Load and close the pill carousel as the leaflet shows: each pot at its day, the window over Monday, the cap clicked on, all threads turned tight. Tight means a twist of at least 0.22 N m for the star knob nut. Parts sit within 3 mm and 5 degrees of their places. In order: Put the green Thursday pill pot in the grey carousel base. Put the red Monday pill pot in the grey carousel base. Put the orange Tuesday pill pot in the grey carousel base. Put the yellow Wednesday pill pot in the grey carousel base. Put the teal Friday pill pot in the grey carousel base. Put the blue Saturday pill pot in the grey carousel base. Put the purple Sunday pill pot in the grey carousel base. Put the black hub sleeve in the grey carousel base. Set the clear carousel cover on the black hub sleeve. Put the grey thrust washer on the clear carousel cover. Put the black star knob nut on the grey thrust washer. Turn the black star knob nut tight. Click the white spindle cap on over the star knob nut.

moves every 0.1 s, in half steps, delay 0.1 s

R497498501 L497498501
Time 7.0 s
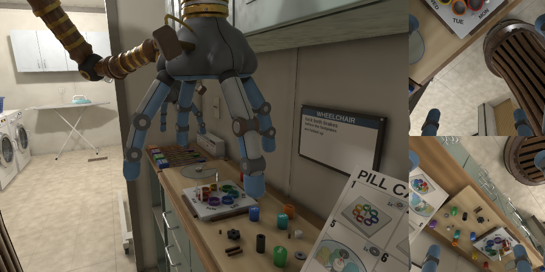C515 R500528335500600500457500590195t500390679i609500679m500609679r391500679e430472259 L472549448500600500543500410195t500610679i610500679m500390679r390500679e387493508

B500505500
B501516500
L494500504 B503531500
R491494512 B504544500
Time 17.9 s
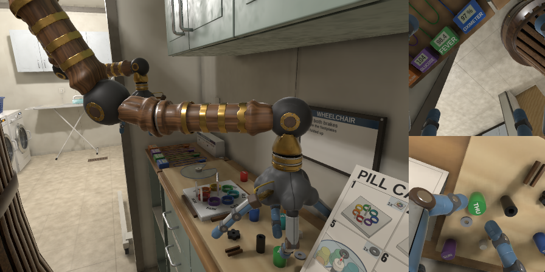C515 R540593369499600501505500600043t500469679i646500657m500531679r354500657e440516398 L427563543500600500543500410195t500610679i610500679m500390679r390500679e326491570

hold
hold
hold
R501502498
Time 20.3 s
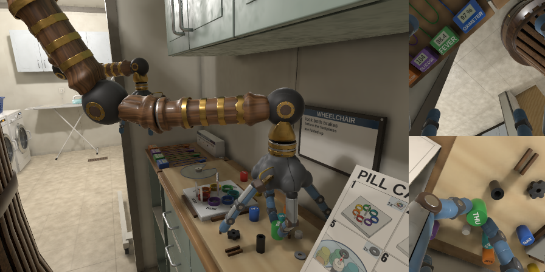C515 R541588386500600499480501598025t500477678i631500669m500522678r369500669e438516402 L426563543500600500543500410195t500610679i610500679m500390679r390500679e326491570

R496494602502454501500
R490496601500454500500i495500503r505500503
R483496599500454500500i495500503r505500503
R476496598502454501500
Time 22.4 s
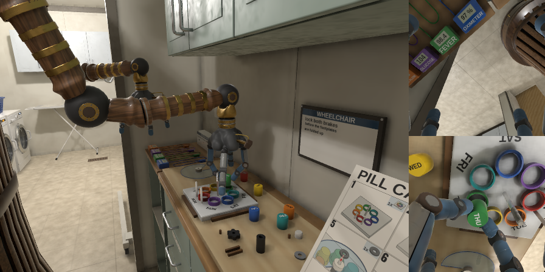C515 R517590454500600500402500522023t500479677i621500675m500521678r379500675e422519410 L426563543500600500543500410195t500610679i610500679m500390679r390500679e326491570

hold
hold
R502502494
R505506493
R502510494
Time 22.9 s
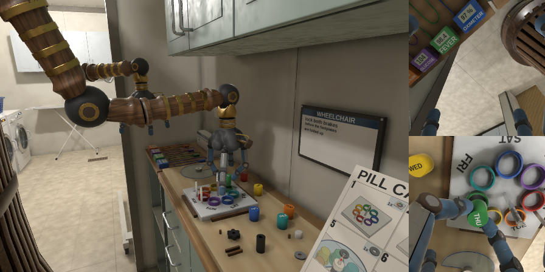C515 R518591454500600500402500522023t500479677i621500675m500521678r379500675e423519410 L426563543500600500543500410195t500610679i610500679m500390679r390500679e326491570

R500512496
R499514497
R499514497t500504498m500493497
R499512497t500501499m500498499
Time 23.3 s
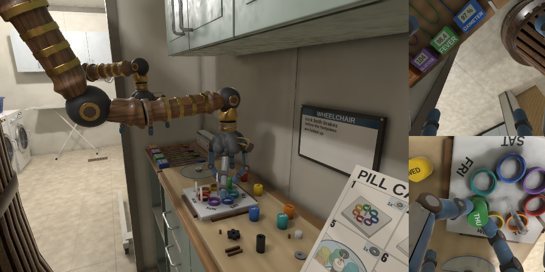C515 R518594454500600500402500522023t500479677i621500675m500521678r379500675e423519410 L426563543500600500543500410195t500610679i610500679m500390679r390500679e326491570

R500508496t500499500m500501500
R500504496t500499500
Rt500498500m500501499
Rt500498500m500501500
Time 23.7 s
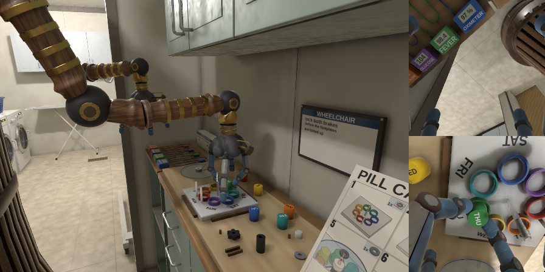C515 R518596454500600500402500522027t500477678i621500675m500524678r379500675e423519410 L426563543500600500543500410195t500610679i610500679m500390679r390500679e326491570

Rt500498500m500502500
Rm501501500
hold
R499492502m501500499
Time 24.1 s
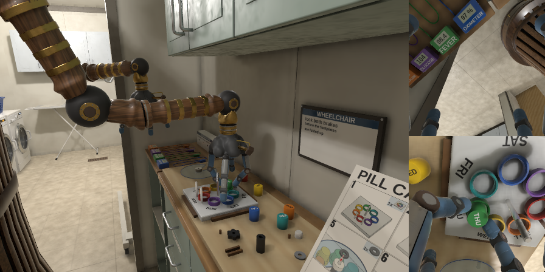C515 R518596453500600500402500522031t500475678i621500675m500526678r379500675e423519410 L426563543500600500543500410195t500610679i610500679m500390679r390500679e326491570

R498474510
R503464531499496497500t500496500i507500496m500504500r493500496
R511468560500488494500t500495501i514500491r486500491
R523478582498484493500t500495501i518500487m500504501r482500487e530470555
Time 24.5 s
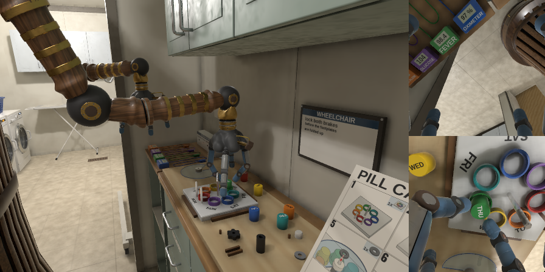C515 R519590459502600499402502520035t500473678i625500673m500527678r375500673e425518413 L426563543500600500543500410195t500610679i610500679m500390679r390500679e326491570

R540490589499482491500i516500488m500503501r484500488e545458567
R553500583499482491500i511500491r488500491
R562506565501484492500i507500494
R560512543501488492500i504500497r497500497
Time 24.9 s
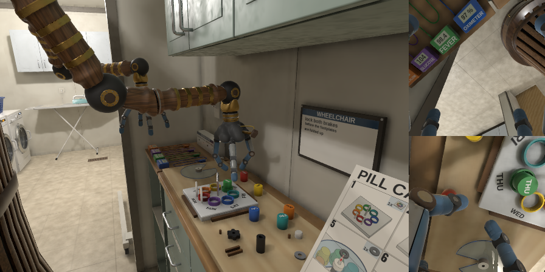C515 R529589478507600499400507506042t500469679i643500660m501531679r356500660e436508426 L426563543500600500543500410195t500610679i610500679m500390679r390500679e326491570

R541516522502492494500r499500499
R520514508
R506506500r499500499
hold
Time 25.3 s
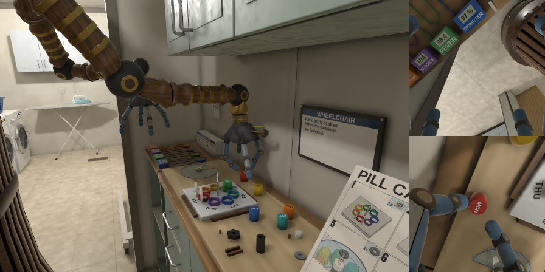C515 R537593483509600499400509501042t500469679i646500658m501531679r354500658e442502429 L427563543500600500543500410195t500610679i610500679m500390679r390500679e326491570

hold
R500500496501500498500
R498508495
R496524494501500498500
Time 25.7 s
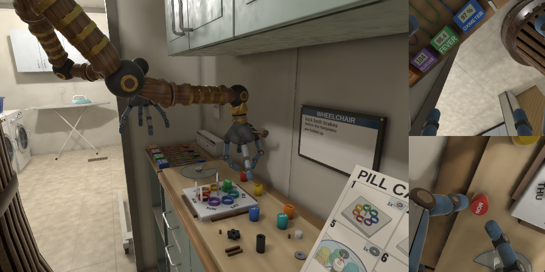C515 R537593483510599500401510501042t500469679i646500658m501531679r354500658e442503429 L426563543500600500543500410195t500610679i610500679m500390679r390500679e326491570

R494534493t500504500m499496500
R496528494t500510500m499490500
R498516495t500501500m500497499
Rt500505498i497500502m500492497r505500504
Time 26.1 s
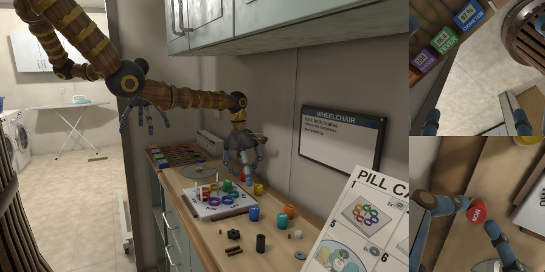C515 R536600483511599500401511501031t500475679i646500658m500526679r354500658e443503429 L426563543500600500543500410195t500610679i610500679m500390679r390500679e326491570

Rt500500501i500500499m500497500r499500500
Rt500499500
R499498497t500500499i502500498m500500499r498500499
R499490497t500504497i498500502m500496497r504500503
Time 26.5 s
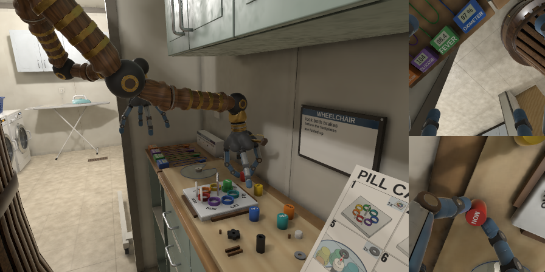C515 R536600483511599500401511501029t500474679i645500658m500523679r354500657e443503428 L426563543500600500543500410195t500610679i610500679m500390679r390500679e326491570

R499470497t500507497i495500504m500492495r507500506
R496446499500504500500i492500506r508500506
R493424497500510500500i492500506m500491496r508500506
R477416493499520502500t500505498i492500506r508500506e475510509
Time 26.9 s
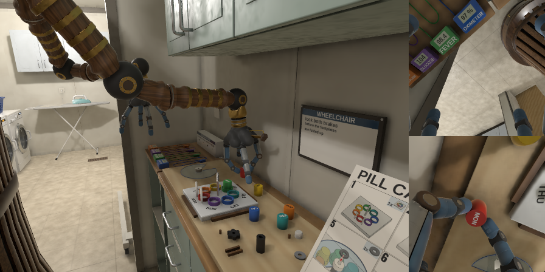C515 R536592483511599500401511504027t500476677i639500662m500523677r361500663e439505428 L427563543500600500543500410195t500610679i610500679m500390679r390500679e326491570

R451424483499538502500i492500505r508500505e455520504
R428444476499552502500t500506497i492500505r508500505
R413474464499556502500i492500505r508500505
R409494451499556502500i494500504r508500505
